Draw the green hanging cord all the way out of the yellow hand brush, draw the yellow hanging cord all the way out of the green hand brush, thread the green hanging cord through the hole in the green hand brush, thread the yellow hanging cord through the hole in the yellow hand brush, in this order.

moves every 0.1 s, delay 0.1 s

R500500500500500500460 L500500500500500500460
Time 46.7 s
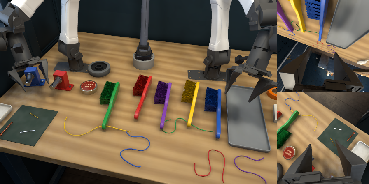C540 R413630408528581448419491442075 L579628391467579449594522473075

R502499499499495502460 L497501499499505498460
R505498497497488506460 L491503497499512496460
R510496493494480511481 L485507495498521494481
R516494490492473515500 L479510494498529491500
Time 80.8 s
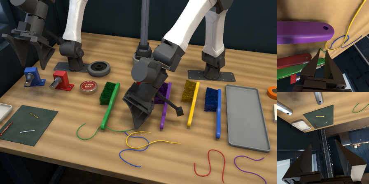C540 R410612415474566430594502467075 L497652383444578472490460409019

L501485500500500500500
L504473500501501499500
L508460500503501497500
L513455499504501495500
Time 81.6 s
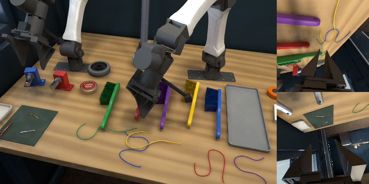C540 R410612415474566430594502467075 L504638381450584479485468406019

L532507477517501489500
L531510478517501491500
L527513481516501493500
L521516486513500495500
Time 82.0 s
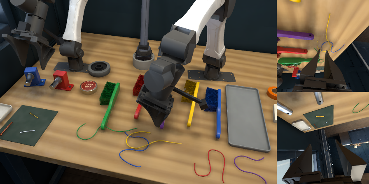C540 R410612415474566430594502467075 L515640373462592496481488403019

L513512492508500497500
L507507496
hold
hold
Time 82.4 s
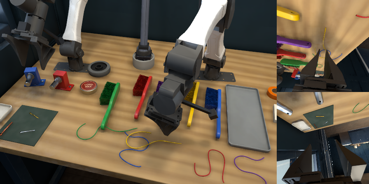C540 R410612415474566430594502467075 L521644370466594506481499402019

L499513501501498500500
L500525502502496500500
L502532503502494500500
L501531504502495500500
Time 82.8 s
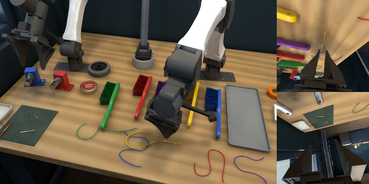C540 R410612415474566430594502467075 L521648370466594506483500401019

L500527502
L499522501
L501515501
hold
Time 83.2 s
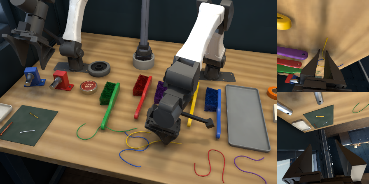C540 R410612415474566430594502467075 L521655370466594505487501401019

hold
hold
L501510501501500500481
hold
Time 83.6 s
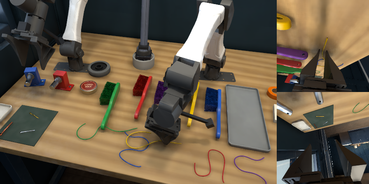C540 R410612415474566430594502467075 L521655370466594505487500401018

hold
L501510503
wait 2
L502495503496501500500
L502480503490502500500
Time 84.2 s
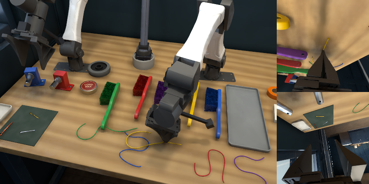C540 R410612415474566430594502467075 L520655370465594504486499401000

L506467505485503500500
L507458506481503501500
L510455508478503502500
L513457511477503502500
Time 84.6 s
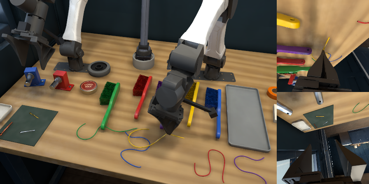C540 R410612415474566430594502467075 L523645372465593490484483403000

L518459515477504501500
L522461518478504501500
L526462520478503501500
L526464522477503501500
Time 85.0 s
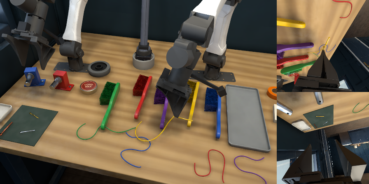C540 R410612415474566430594502467075 L529631377462586467481457412000

L523473523478503501500
L517485524480503500500
L504511521
L490533518
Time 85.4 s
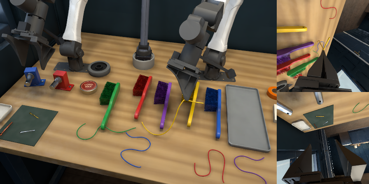C540 R410612415474566430594502467075 L536622385460575448479437426000

L481548514
L480550514
L482544512
L485536511
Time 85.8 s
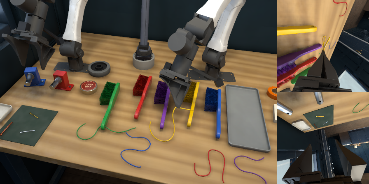C540 R410612415474566430594502467075 L530637390460574446478435427000

L491523507
hold
hold
hold
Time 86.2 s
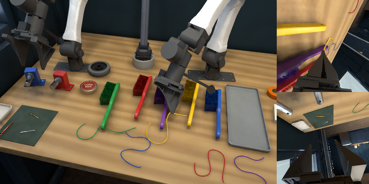C540 R410612415474566430594502467075 L527644392460574446478435428000

L498506501502499503500
L497510501503497506500
L496514501504497509500
L499515500504496510500
L500513499503496509500
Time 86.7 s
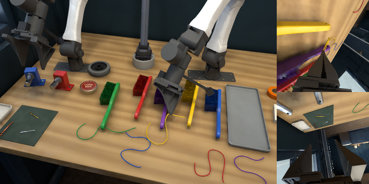C540 R410612415474566430594502467075 L526647392457573447483436425000

L501510499502497507500
L502507499
L504505499
hold
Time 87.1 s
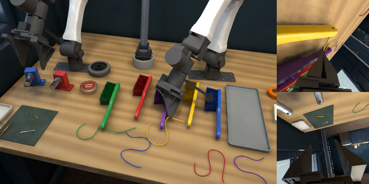C540 R410612415474566430594502467075 L526650392452570447491436423000

hold
L501502500
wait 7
L503499498499500500500
L505497497499500501500
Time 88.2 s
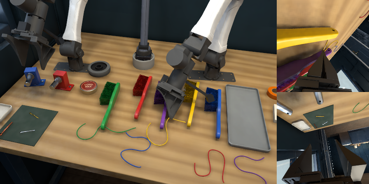C540 R410612415474566430594502467075 L527650391452570447492436423000

L507498498
L508500499500500500500
L508501500
L507501499
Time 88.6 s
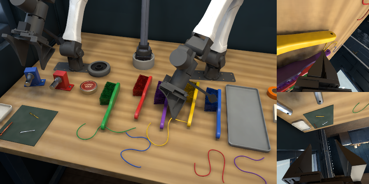C540 R410612415474566430594502467075 L529650391452570447492436423000

L505501500
hold
hold
hold
L505500499500501499500
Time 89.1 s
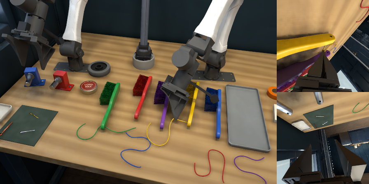C540 R410612415474566430594502467075 L531650391452570447492436423000

L509501498500500498500
L513502497499500496500
L514502496498500494500
L514502496497500493500
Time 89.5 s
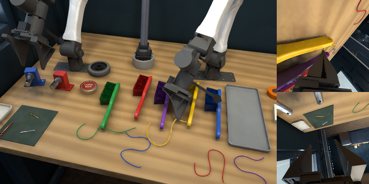C540 R410612415474566430594502467075 L533651390454571446490436424000

L513502497497500493500
L510502499498500495500
L506501500499500497514
hold
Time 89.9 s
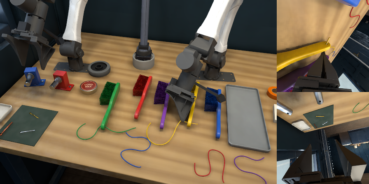C540 R410612415474566430594502467075 L537651388459572444486434426000

hold
hold
hold
hold
L501493501502502501500
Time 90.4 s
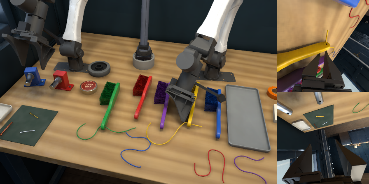C540 R410612415474566430594502467075 L537651388459572444486434426014

L500485501505505503500
L501477502509508506500
L503474501512510507500
L509478496514511507500
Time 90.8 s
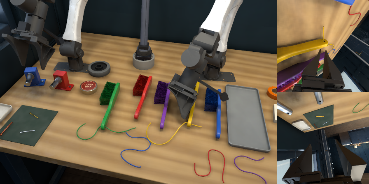C540 R410612415474566430594502467075 L537646389453574452484439422014

L515485491516512507505
L519493487516511508500
L519500487515510508500
L516505490512509507500
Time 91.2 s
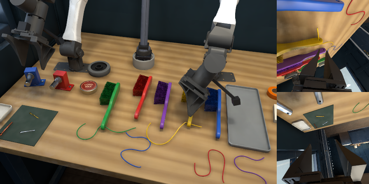C540 R410612415474566430594502467075 L542642386442577473477452415019

L513507494509507506500
L508506497506504504500
hold
hold
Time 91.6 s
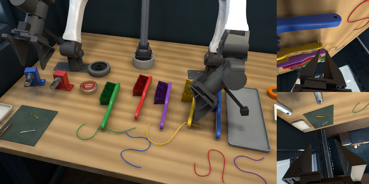C540 R410612415474566430594502467075 L546644384435575485473460412019

hold
L501509499
L502518500
L502524501
L501523502
